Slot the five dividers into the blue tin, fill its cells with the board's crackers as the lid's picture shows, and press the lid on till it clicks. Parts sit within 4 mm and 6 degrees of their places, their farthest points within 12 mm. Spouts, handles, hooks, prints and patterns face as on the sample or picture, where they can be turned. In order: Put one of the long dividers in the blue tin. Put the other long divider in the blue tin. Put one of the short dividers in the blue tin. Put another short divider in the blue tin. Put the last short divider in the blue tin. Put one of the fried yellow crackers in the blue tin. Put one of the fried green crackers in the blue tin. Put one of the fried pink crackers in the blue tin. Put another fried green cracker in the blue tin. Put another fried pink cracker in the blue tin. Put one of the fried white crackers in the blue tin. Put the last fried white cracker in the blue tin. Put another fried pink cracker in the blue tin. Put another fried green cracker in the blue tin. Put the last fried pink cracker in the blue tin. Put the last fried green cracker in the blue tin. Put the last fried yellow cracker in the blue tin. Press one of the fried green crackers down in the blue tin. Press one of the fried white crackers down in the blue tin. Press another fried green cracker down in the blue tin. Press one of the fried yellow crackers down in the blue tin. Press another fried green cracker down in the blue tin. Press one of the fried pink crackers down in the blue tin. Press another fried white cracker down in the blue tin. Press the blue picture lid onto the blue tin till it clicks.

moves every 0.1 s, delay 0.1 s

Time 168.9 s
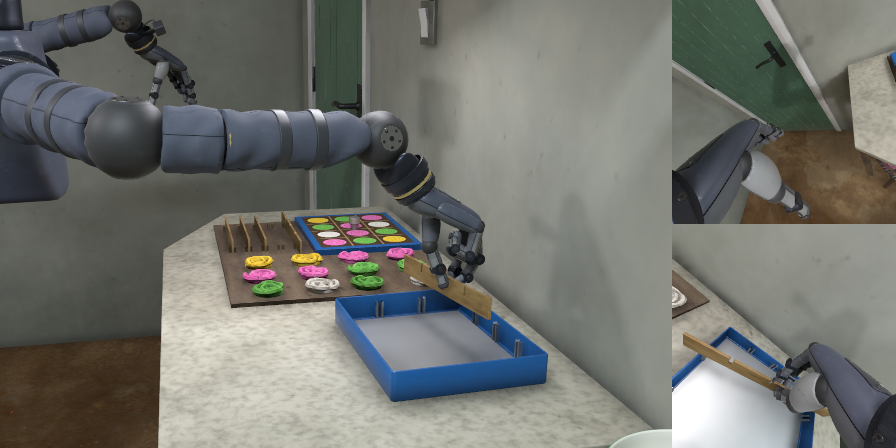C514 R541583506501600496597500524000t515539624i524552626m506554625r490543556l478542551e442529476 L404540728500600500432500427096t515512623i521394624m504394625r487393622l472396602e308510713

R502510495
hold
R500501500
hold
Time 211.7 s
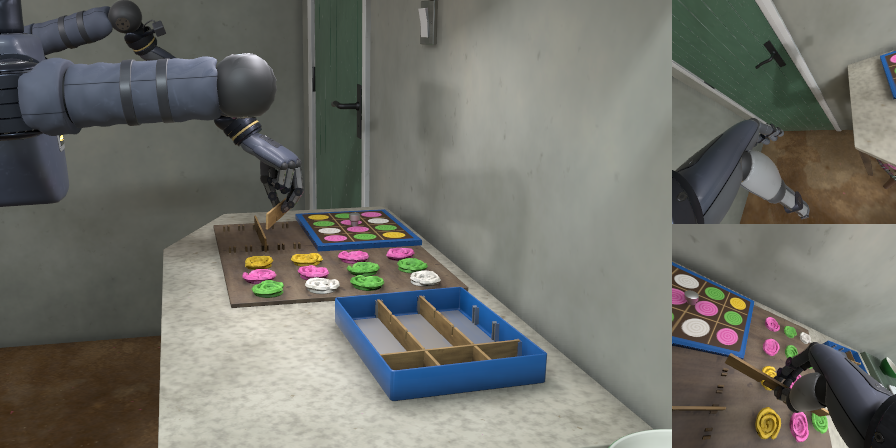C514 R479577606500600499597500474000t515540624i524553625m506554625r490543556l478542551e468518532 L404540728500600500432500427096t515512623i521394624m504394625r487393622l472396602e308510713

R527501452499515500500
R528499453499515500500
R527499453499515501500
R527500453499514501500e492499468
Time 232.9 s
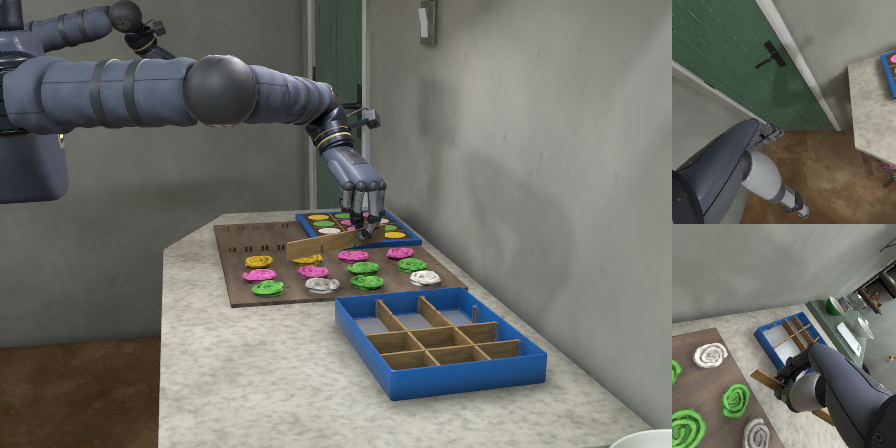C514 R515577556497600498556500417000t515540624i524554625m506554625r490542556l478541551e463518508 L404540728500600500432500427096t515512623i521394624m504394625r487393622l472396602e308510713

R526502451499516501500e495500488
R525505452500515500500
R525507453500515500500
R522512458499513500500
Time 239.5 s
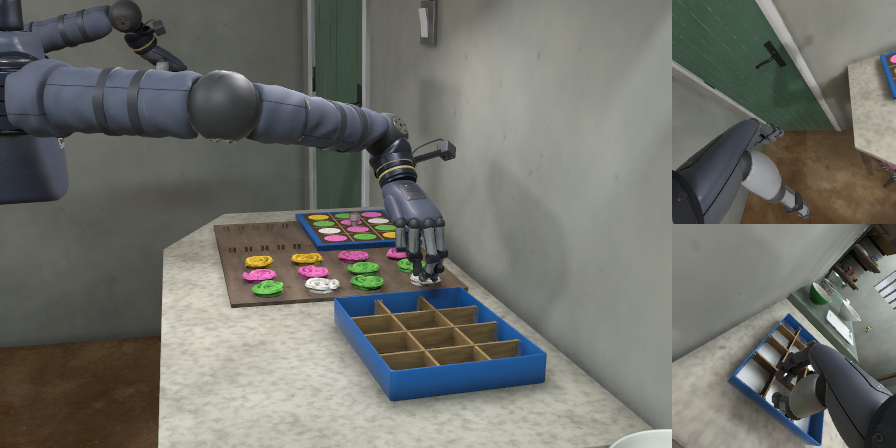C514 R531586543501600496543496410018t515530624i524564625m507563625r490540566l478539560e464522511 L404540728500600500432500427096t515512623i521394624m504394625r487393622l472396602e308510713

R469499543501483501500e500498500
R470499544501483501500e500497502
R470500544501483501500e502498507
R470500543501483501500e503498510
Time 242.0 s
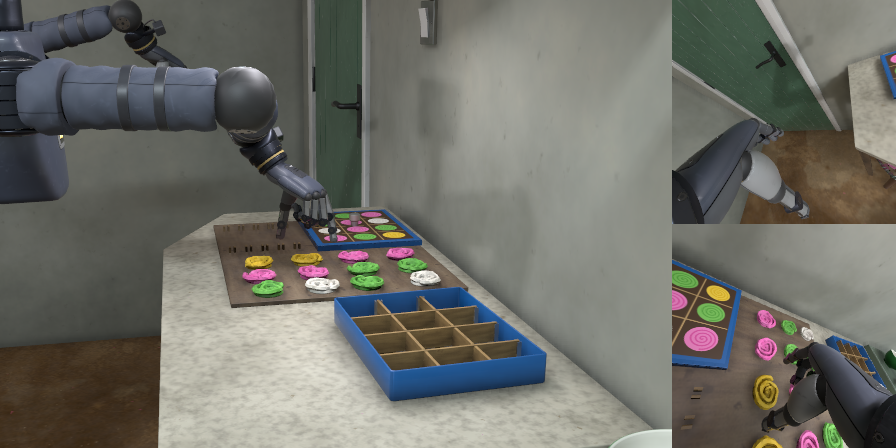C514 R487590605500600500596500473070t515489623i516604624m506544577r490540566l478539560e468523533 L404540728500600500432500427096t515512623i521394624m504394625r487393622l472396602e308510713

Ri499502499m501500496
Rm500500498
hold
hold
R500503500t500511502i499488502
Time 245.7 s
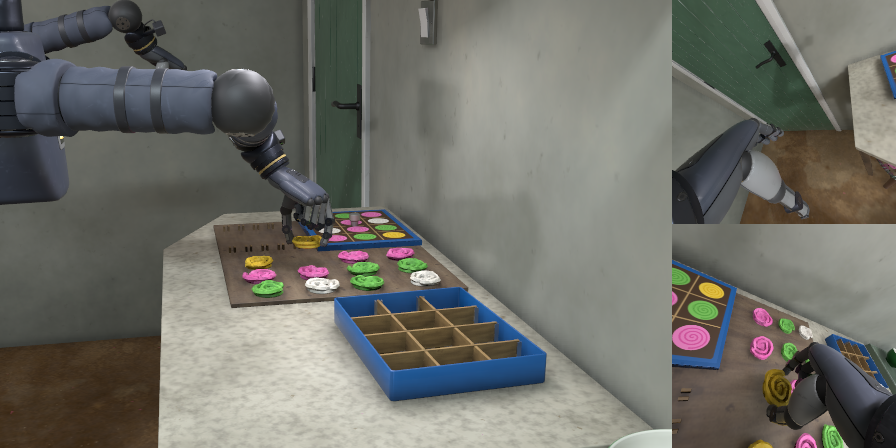C514 R490589598500600502596500473033t515513624i515576625m506545563r490541556l478541551e468522525 L404540728500600500432500427096t515512623i521394624m504394625r487393622l472396602e308511713

R514489451504499501500r500502499l500501499e488492446
R515494450504499501500e483493444 Le500499500
R514498450504498501500e479497447
R514500450503498501500e475500448
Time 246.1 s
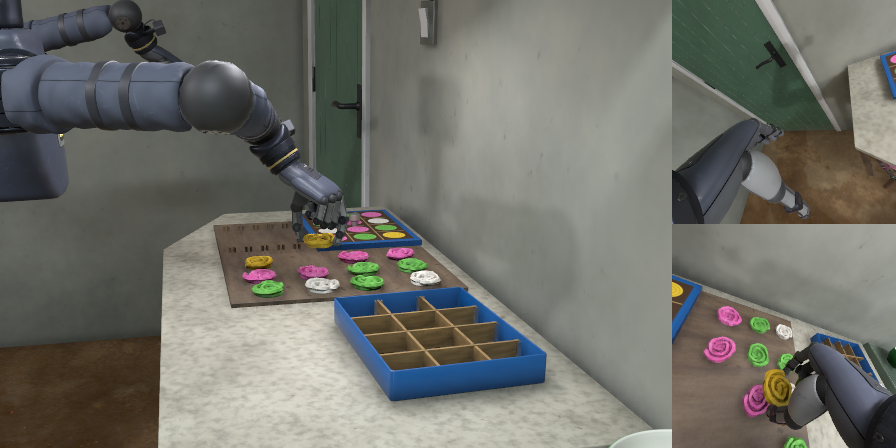C514 R496586577498600508597504475033t515513624i515576625m506545563r490543556l478542550e460520501 L404540728500600500432500427096t515512623i521394624m504394625r487393622l472396602e308510713

R515499450503499501500e473500453
R514500449504499501500e469502455
R515500449504499500500e467502457
R514501450504499500500e468502465
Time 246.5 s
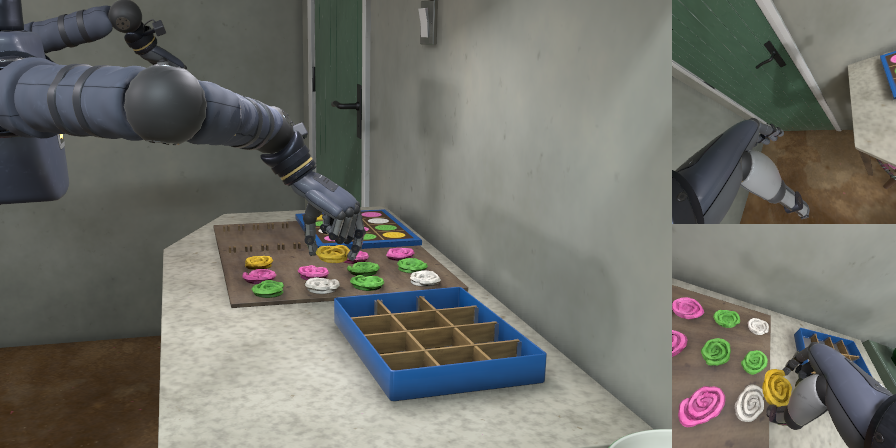C514 R502586555497599513597506477033t515513624i515576625m506545563r490543556l478542550e447520481 L404540728500600500432500427096t515512623i521394624m504394625r487393622l472396602e308511713

R515501450504499501500
R514502451503499501500
R512503457503499501500
R510504464503499500500
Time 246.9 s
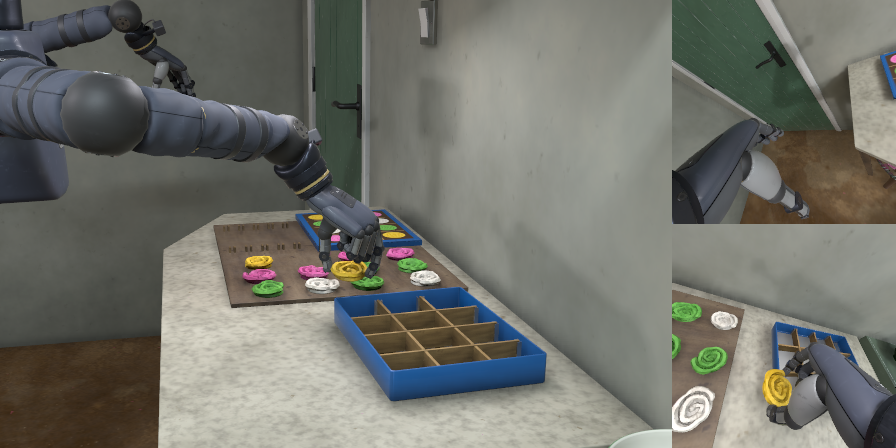C514 R508586535495598518597508479033t515513624i515576625m506545563r490543556l478542550e435521470 L404540728500600500432500427096t515512623i521394624m504394625r487393622l472396602e308510713

R508505474
R505505484501500500500
R502503493
hold
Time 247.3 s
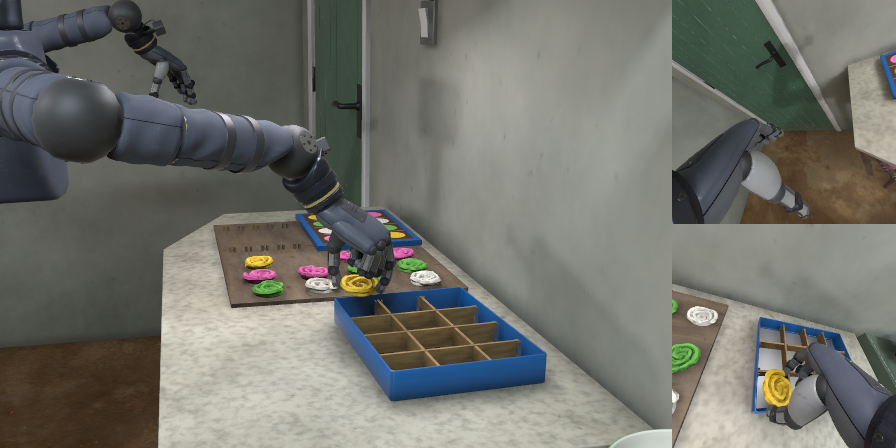C514 R510588527495598520598509480033t515513624i515576625m506545563r490543556l478542550e431522467 L404540728500600500432500427096t515512623i521394624m504394625r487393622l472396602e308510713

hold
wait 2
R502506500
R504512500500499500500
R503514500
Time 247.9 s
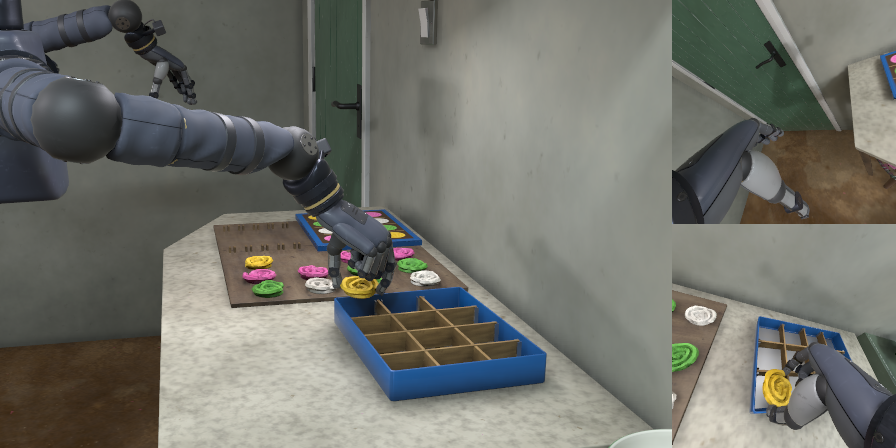C514 R511590527495598520598509480033t515513624i515576625m506545563r490543556l478542550e432522467 L404540728500600500432500427096t515512623i521394624m504394625r487393622l472396602e308510713

R501512499t500512499
R500507500
R500502500t499509499i501491499
Rt500503500i500497500
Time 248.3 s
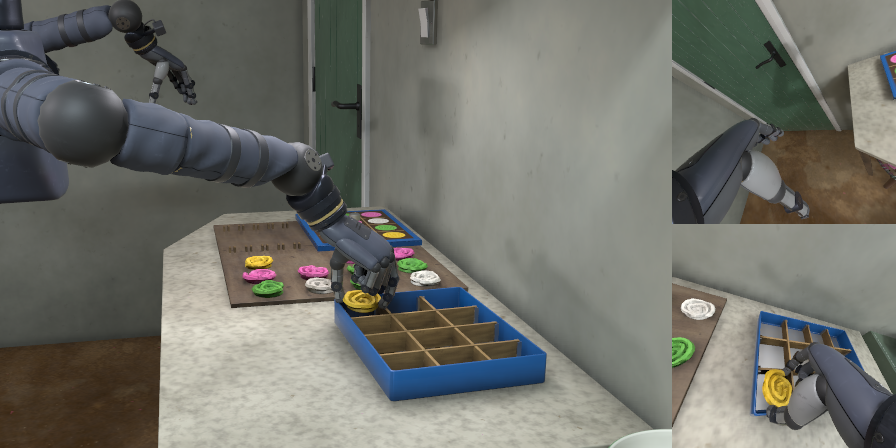C514 R511594527495598520598509481033t515512624i515576625m506545563r490543556l478542550e432523468 L404540728500600500432500427096t515512623i521394624m504394625r487393622l472396602e308510713

Rt500499500i500501500
R500501500t501498500i500502500
Rt500497500i500503500
Rt500496500i500504500
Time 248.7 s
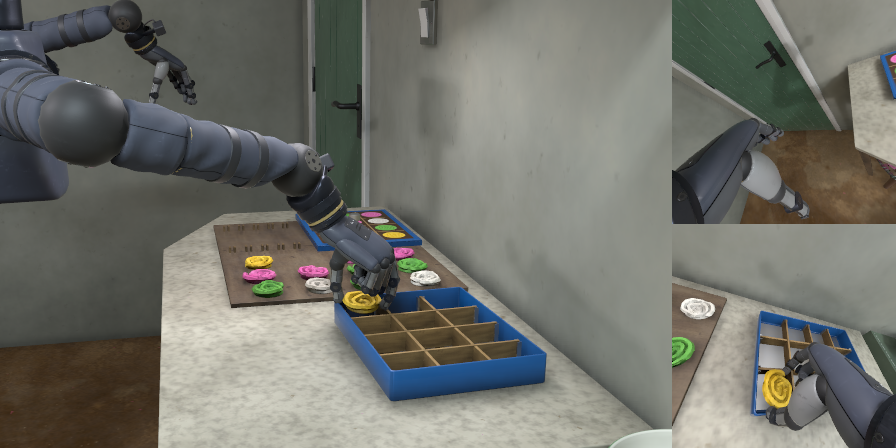C514 R511594527495598520598509481037t515510624i515578625m506545563r490543556l478542550e432523468 L404540728500600500432500427096t515512623i521394624m504394625r487393622l472396602e308510713

Rt500496500i500507500m500499505r500498504l500498504
Rt500496500m500498507r500499504l500499503
Rm500498508r500498507l501498506
Rt501500500i500503500m500500506r500500504l501499503
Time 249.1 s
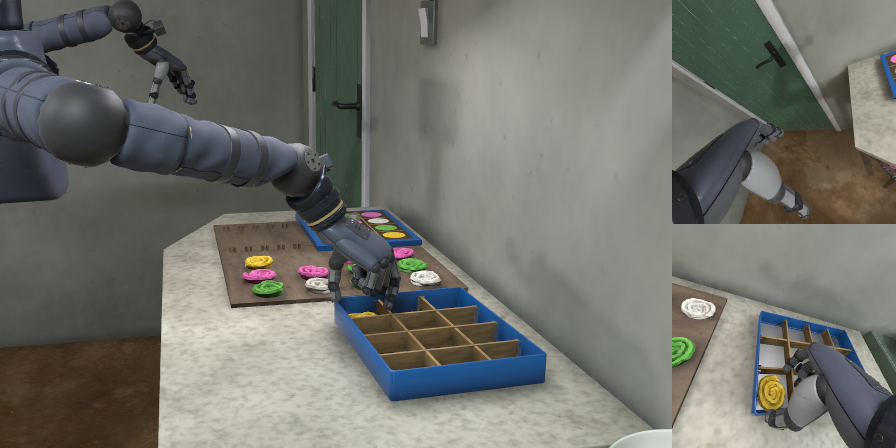C514 R511594527495598520598509481043t515506624i515584625m506543570r490542560l478540554e432523468 L404540728500600500432500427096t515512623i521394624m504394625r487393622l472396602e308510713

Rt500503500i501502500m500501504r500500504l500500502
Rr500500502l500500502
Ri501502500m500500502r500500502
Rm500500501
Ri500501500r500499501l500500502
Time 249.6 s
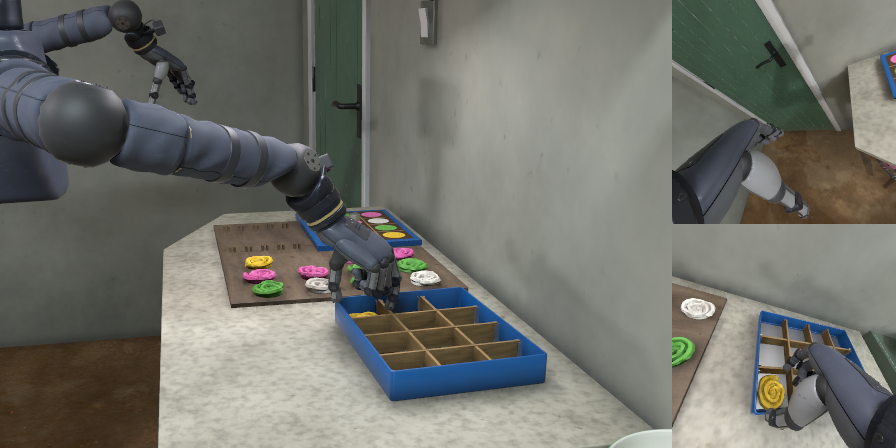C514 R511594527495598520598509481042t515508624i516586625m506543574r490541564l478540558e432523468 L404540728500600500432500427096t515512623i521394624m504394625r487393622l472396602e308510713

R500499500r500499501
R500493500l501500501
R500485503i499500500r500500501
R501481516498501500500i500499500
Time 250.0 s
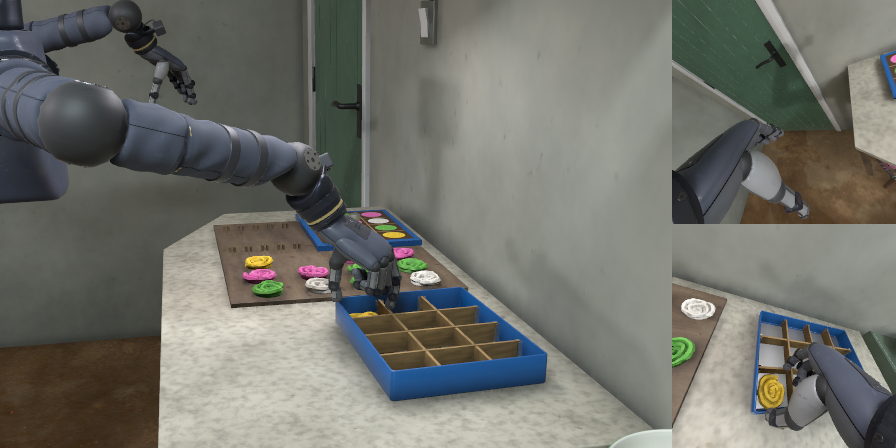C514 R511592527495598520598509481042t515508624i515586625m506543574r490540565l479540559e432523468 L404540728500600500432500427096t515512623i521394624m504394625r487393622l472396602e308510713

R502482532495501499500t500498500i500501500e522493516 Le501500500
R504488547494501499500e534491528
R505495554493502499500
R504500556492503498500
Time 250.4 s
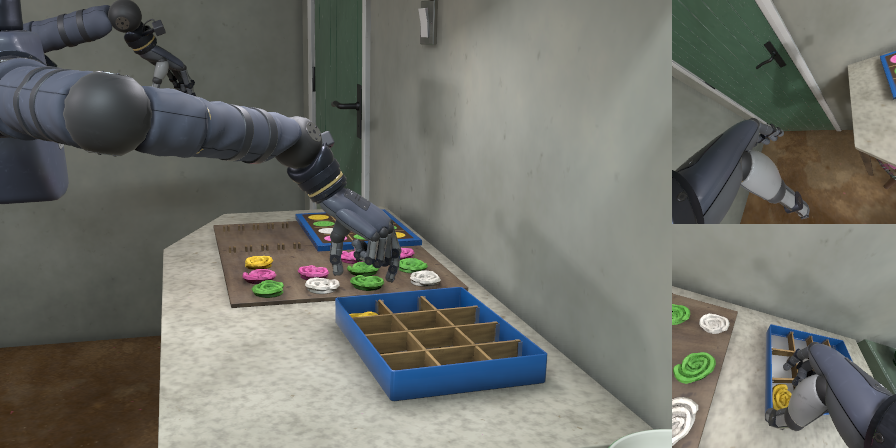C514 R512586542497599514597506479043t515507624i515587625m506543574r490540566l479540559e445520478 L404540728500600500432500427096t515512623i521394624m504394625r487393622l472396602e308510713

R503501556492502498500
R503503550493502499500
R503506542495502499500e526501544
R502509529496501499500e517502533
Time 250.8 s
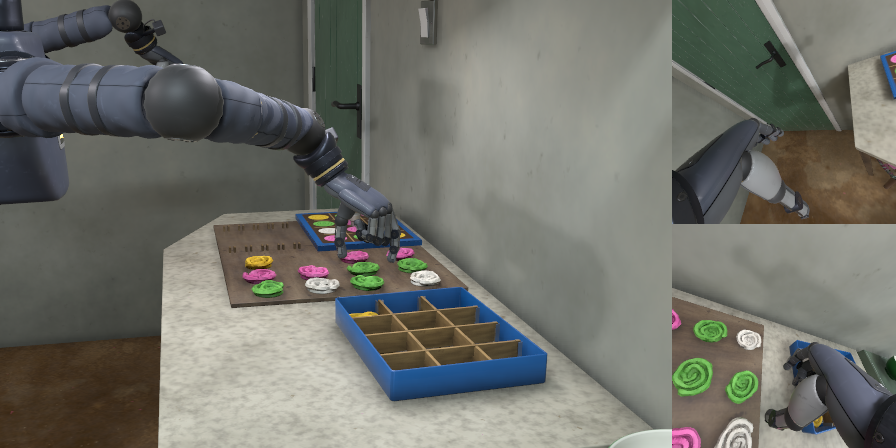C514 R514587564499600503597502475044t515507624i515587625m506543574r490540566l479540559e459520498 L404540728500600500432500427096t515512623i521394624m504394625r487393622l472396602e308510713

R501509517e509502519
R500506507
R500502501
hold
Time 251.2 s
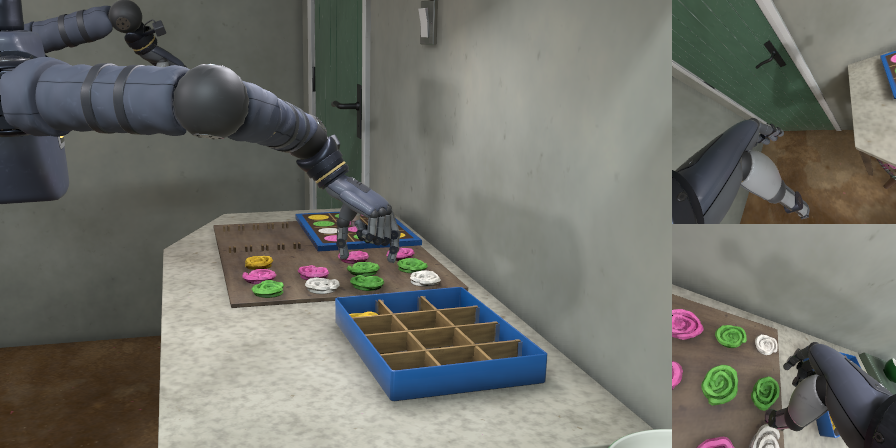C514 R514590571500600500597500474044t515507624i515587625m506543574r490540566l479540559e462521504 L404540728500600500432500427096t515512623i521394624m504394625r487393622l472396602e308510713

hold
R500506499
R500512499
R499518499
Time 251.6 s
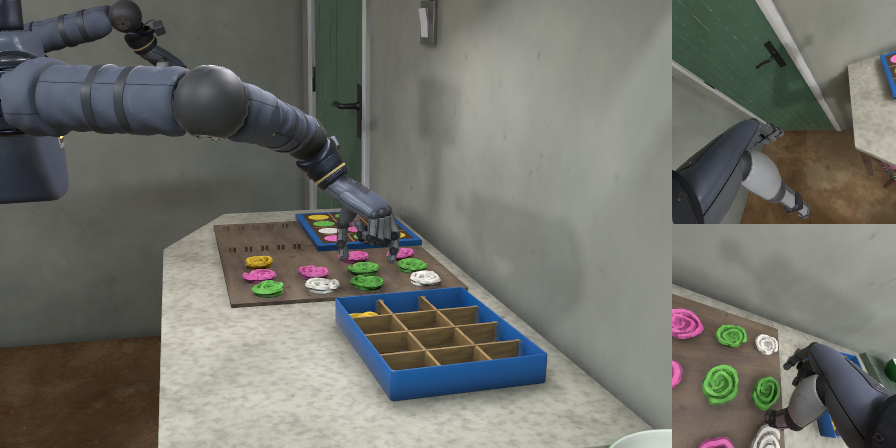C514 R514592570500600500597500474044t515507624i515587625m506543574r490540566l479540559e462522504 L404540728500600500432500427096t515512623i521394624m504394625r487393622l472396602e308510713

R500521500500500499500
R500519499
R500513499
R500507500
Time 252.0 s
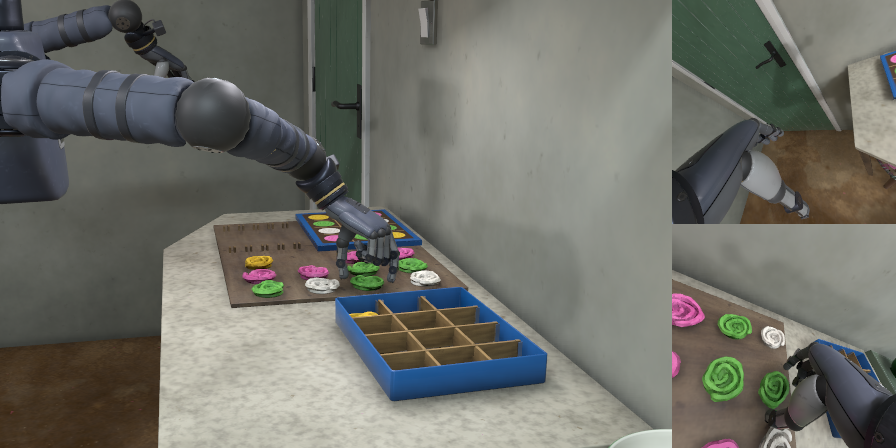C514 R514600570500600500597500474044t515507624i515587625m506543574r490540566l479540559e462526505 L404540728500600500432500427096t515512623i521394624m504394625r487393622l472396602e308510713

hold
hold
Rt500504500i500496500
Ri500495500
Rt500504500i500495500
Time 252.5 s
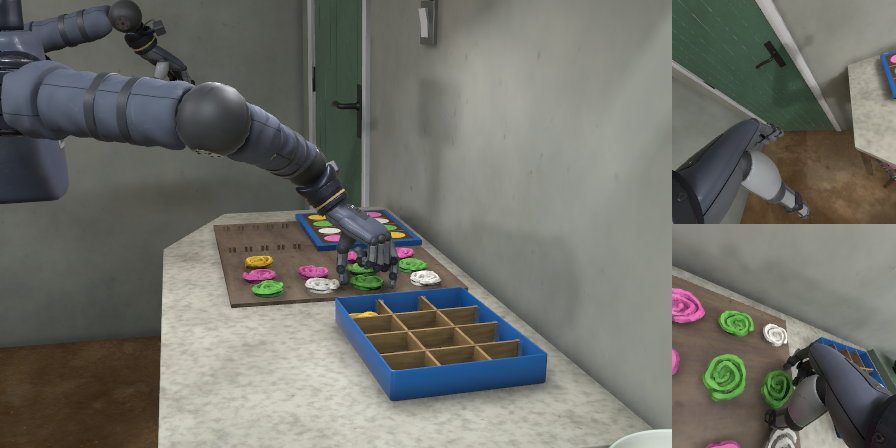C514 R514601570500600500597500474041t515508624i515585625m506543574r490540566l479540559e462526505 L404540728500600500432500427096t515512623i521394624m504394625r487393622l472396602e308510713

Rt500504500i500495500
Rt500504500i500495500
Ri500495500
Rt500503500i500495500
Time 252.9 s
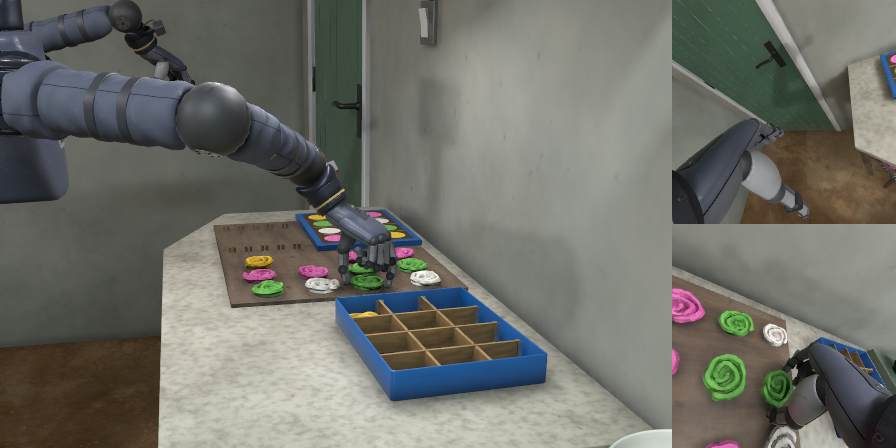C514 R514601570500600500597500474034t515512624i515579625m506543574r490540566l479540559e462526505 L404540728500600500432500427096t515512623i521394624m504394625r487393622l472396602e308510713

Ri500497500
Rt501507499i501493499m500500497r500500498l500500498
Rt501512499i501489499r500500497
Rt501511499m500500497l500500497
Rt501513498i501488498m500500497r500500497
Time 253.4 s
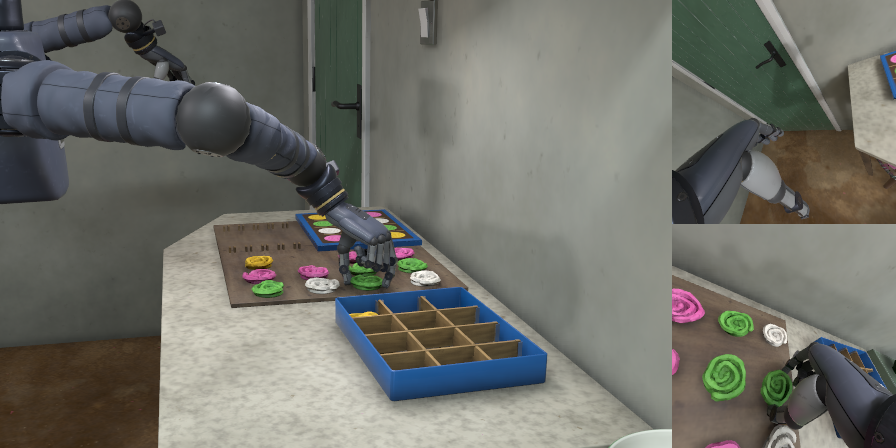C514 R514601570500600500597500474032t515514624i515577626m506544571r490540563l479540557e462526505 L404540728500600500432500427096t515512623i521394624m504394625r487393622l472396602e308510713

Ri501488498m500500497r500500497l501501498
Rm500500497l501501498
Rm500500497r500500497l500501498
R500499500
R500493500t500512499m500500497r500501497l500500498
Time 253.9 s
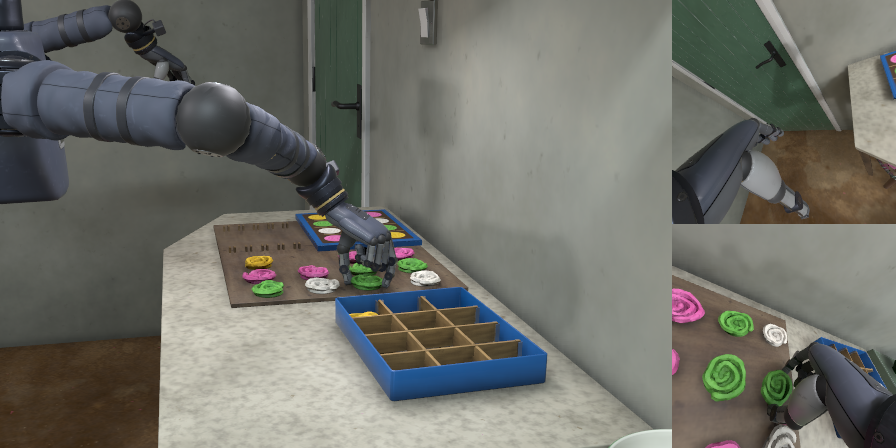C514 R514601570500600500597500474031t515514624i515577625m506544567r490540560l479541554e462526505 L404540728500600500432500427096t515512623i521394624m504394625r487393622l472396602e308510713

R500484500e500491499
R500473500m500500497r500501498l500501498e499486496
R501467496e497482494
R506468482502500500500m500501498r499501499l500501498
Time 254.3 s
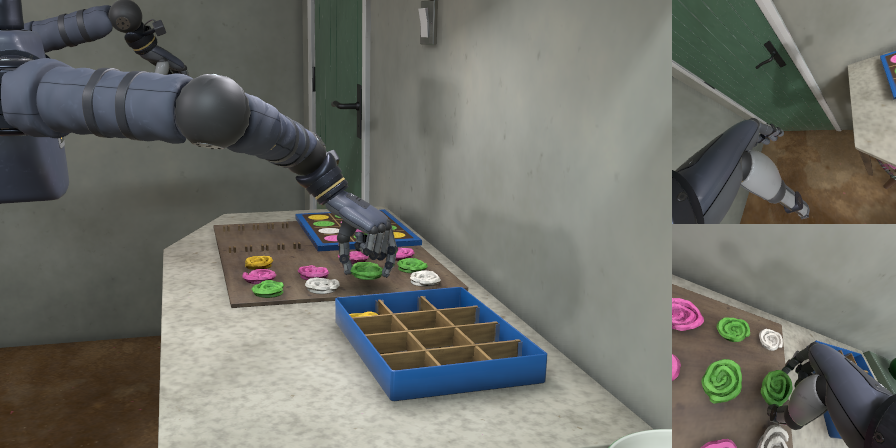C514 R515592570501600500597499474031t515514624i515577625m506544564r490541557l478541552e461521503 L404540728500600500432500427096t515512623i521394624m504394625r487393622l472396602e308510713

R511474466504499499500
R514485455506498499500
R516495450507498499500r500501499
R517500450507498499500
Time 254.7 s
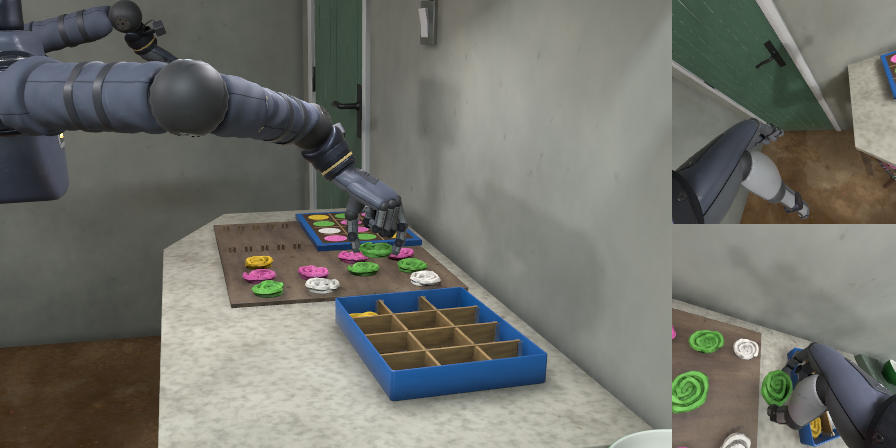C514 R519583555502600507597500476032t515514624i515577625m506545563r490542557l478542551e452519487 L404540728500600500432500427096t515512623i521394624m504394625r487393622l472396602e308510713

R516503452507498498500e474503469
R514506457506498498500e478502476
R511508464505499499500e484504483
R507511476e491504491
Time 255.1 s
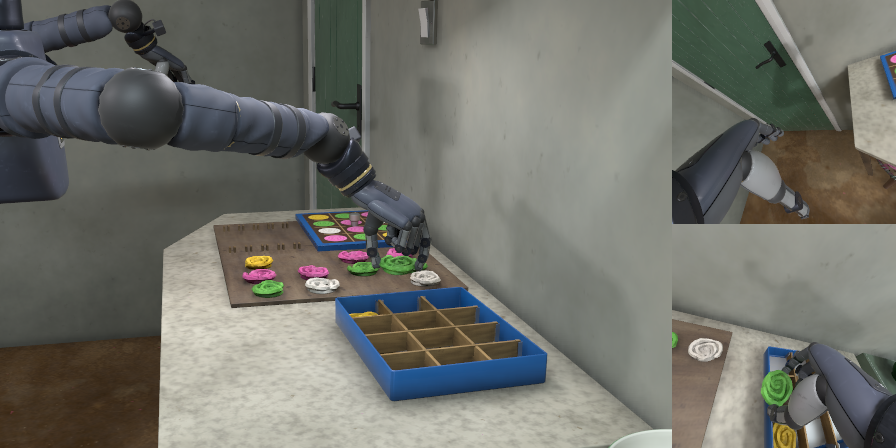C514 R526585536503599516598500479032t515514624i515577625m506545563r490543556l478542551e443521476 L404540728500600500432500427096t515512623i521394624m504394625r487393622l472396602e308510713

R504510488501500499500
R501507496
R500502499
hold
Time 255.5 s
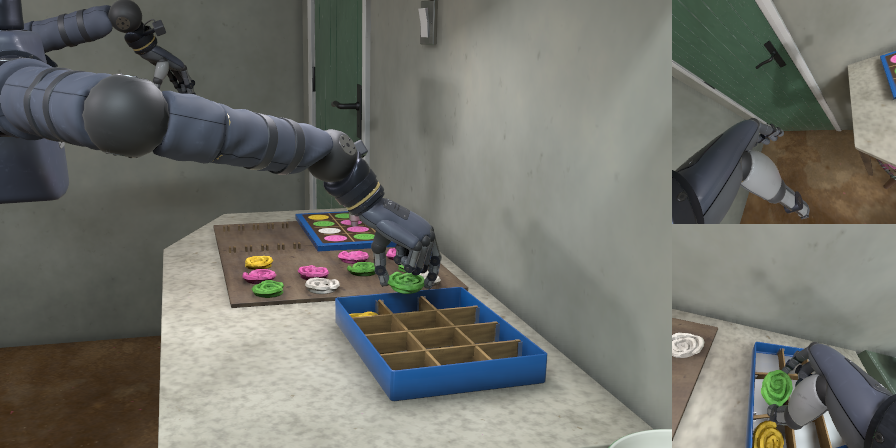C514 R527588531504598518598500479032t515514624i515577625m506545563r490543556l478542550e442522475 L404540728500600500432500427096t515512623i521394624m504394625r487393622l472396602e308510713

hold
R501507500501500500500
R501514500
R500516500
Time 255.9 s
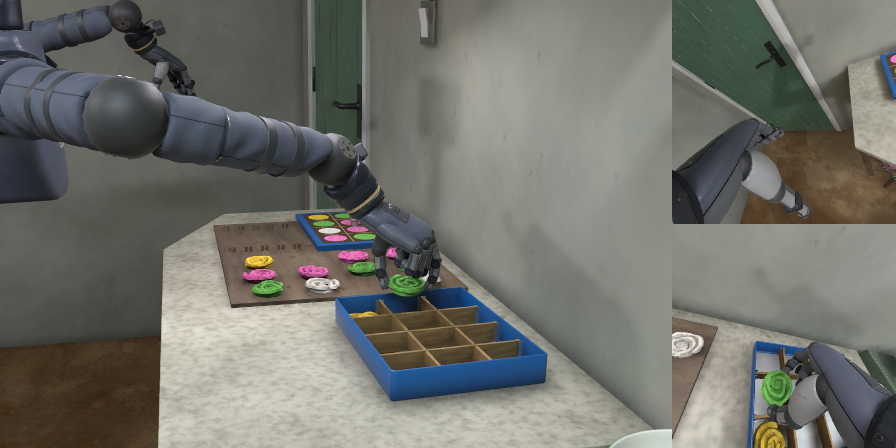C514 R528591531504598519598500479032t515514624i515577625m506545563r490543556l478542550e442523476 L404540728500600500432500427096t515512623i521394624m504394625r487393622l472396602e308510713

R500514500
R500508500
Rt501509499i500491499
Rt500503500i500497500
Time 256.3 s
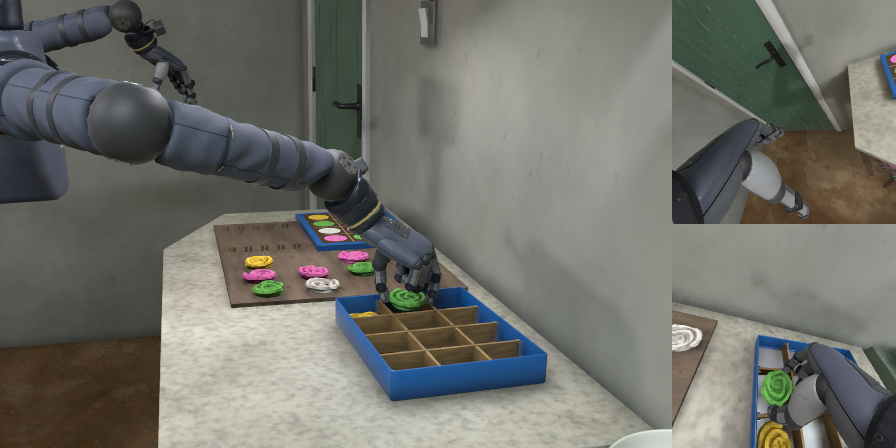C514 R528595531504598519598500479032t514514624i515577625m506545563r490543556l478542550e443524476 L404540728500600500432500427096t515512623i521394624m504394625r487393622l472396602e308510713

Rt500499500i500501500
Rt500498500i501502500
Rt500496500i500503500
Rt500495500i500504500
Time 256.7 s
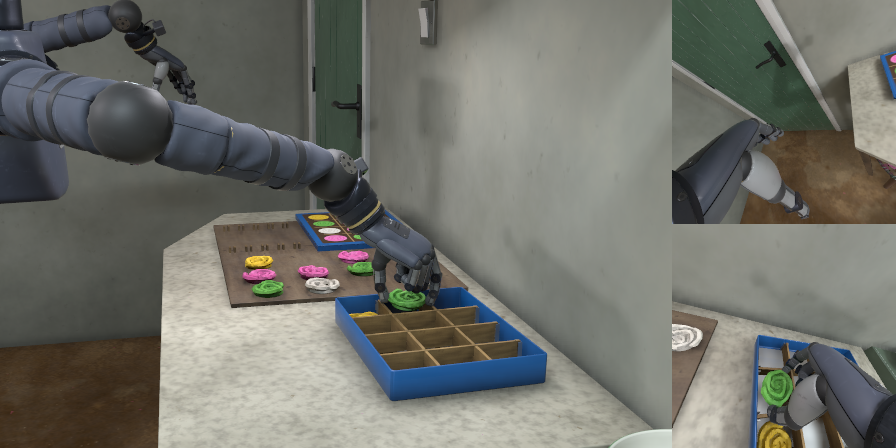C514 R528595531504598519598500479035t514512624i515580626m506545563r490543556l478542550e443524476 L404540728500600500432500427096t515512623i521394624m504394625r487393622l472396602e308510713

Rt500494500i500505500m500499505r500500503l500498504
Rt501496500m500498507r500499504l500499503
Rt501500500i500504500m500499509r500498507l501498506
Rm500500506r500499504l500499503
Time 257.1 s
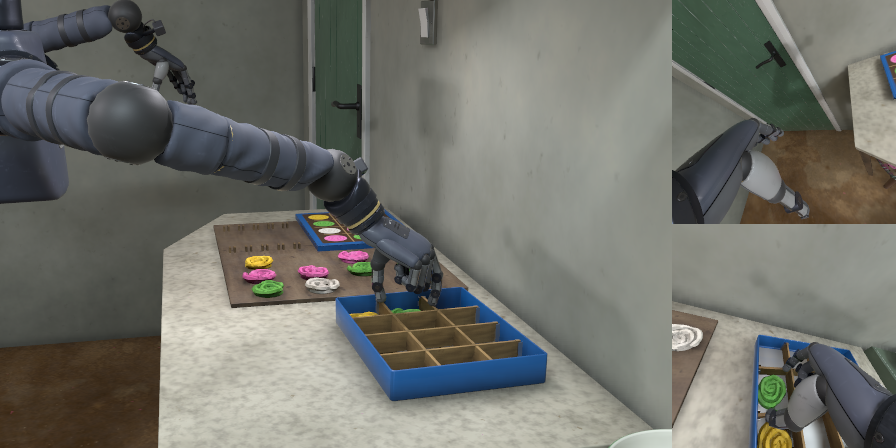C514 R528595531504598519598500479041t515507624i515584626m506543569r490542560l478540554e443524476 L404540728500600500432500427096t515512623i521394624m504394625r487393622l472396602e308510713

Rm500501504r500501503
Rr500500502l500500502
Rm500500502r500500502
hold
Rr500499501l501500502
R500499500r500499501
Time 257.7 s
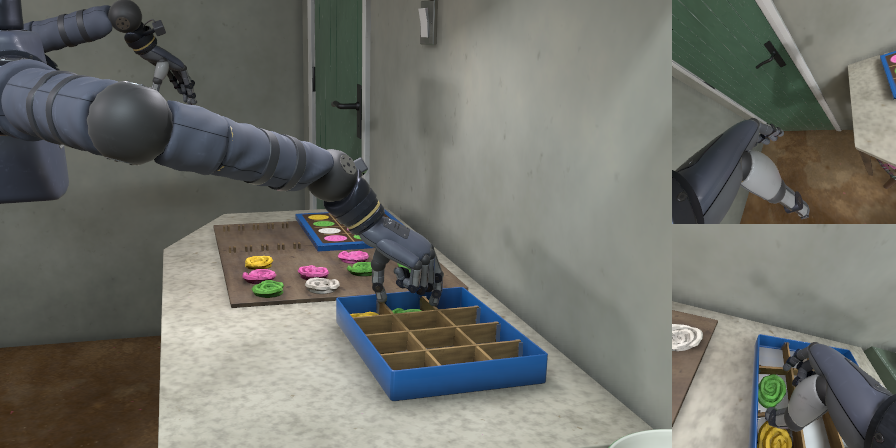C514 R528595531504598519598500479041t515509624i515586626m506543574r490541564l478539558e443524476 L404540728500600500432500427096t515512623i521394624m504394625r487393622l472396602e308510713

R500493500r500499501
R499486502i500499499
R492481511499499500500i500499500r500500501
R484481523498498501500t500498500i500502500
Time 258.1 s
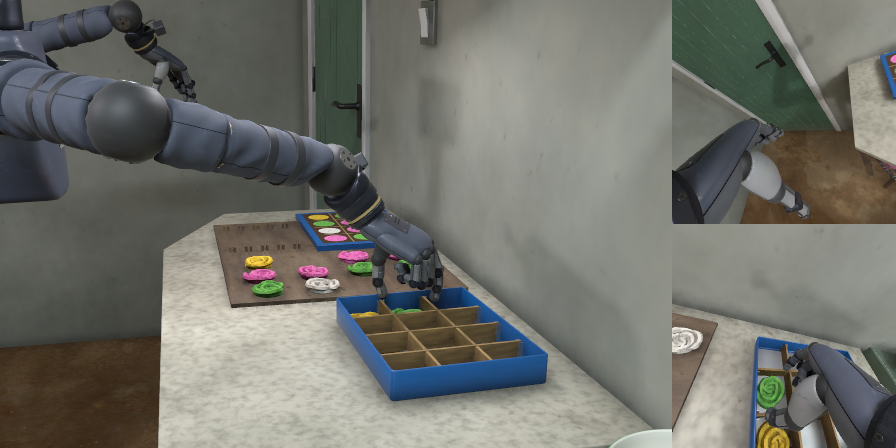C514 R527591532504598519598500479041t515509624i515585625m506543574r490540565l479539559e442523476 L404540728500600500432500427096t515512623i521394624m504394625r487393622l472396602e308510713

R477486535496498501500e508494506
R472492543495497501500e512494513
R470496545495497501500e516495517
R469499545496497501500e517497519
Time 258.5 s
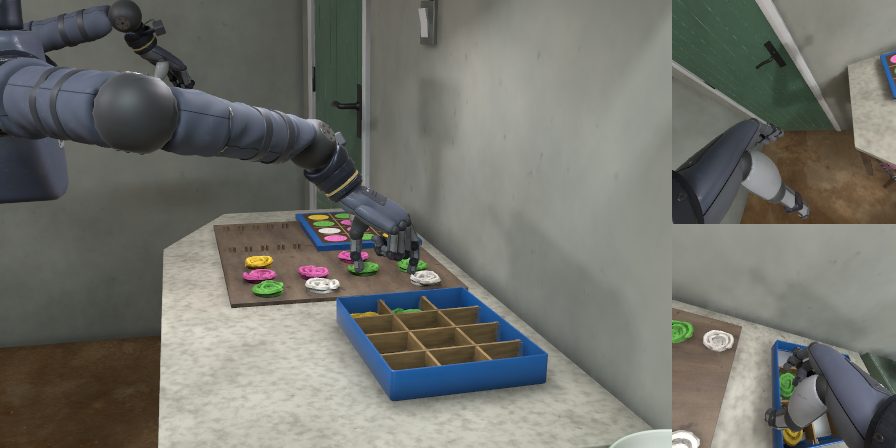C514 R515586549502599512599500483043t515507624i515587625m506543574r490540566l479539560e447520480 L404540728500600500432500427096t515512623i521394624m504394625r487393622l472396602e308510713

R470500545496497501500e520499524
R470501545495497501500e522498529
R470502545495497501500e523498534
R471503544496497501500e522500537
